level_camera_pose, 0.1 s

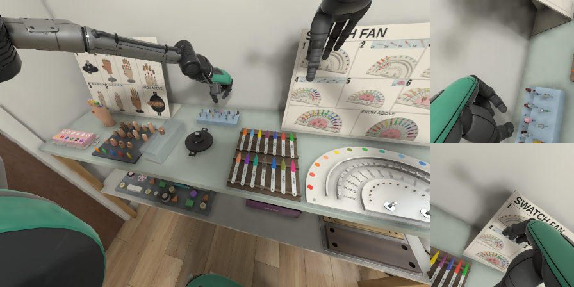R 201 148 371, 0 100 0, 41 0 91, 96, tips 15 -12 123, 21 106 124, 4 106 125, -13 107 122, -28 104 102. L -10 305 535, -12 94 33, -84 8 -54, 8, tips 15 -30 124, 16 -63 125, 6 -43 75, -10 -40 66, -22 -39 59. Camera 405, -7 71 70, 100 10 0
R550537343500600500541500591096t500500500i500500500m500500500r500500500l500500500 L497576384488594533416508446008t500500500i500500500m500500500r500500500l500500500

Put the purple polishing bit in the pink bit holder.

L497583384488594533416508446008i499500500
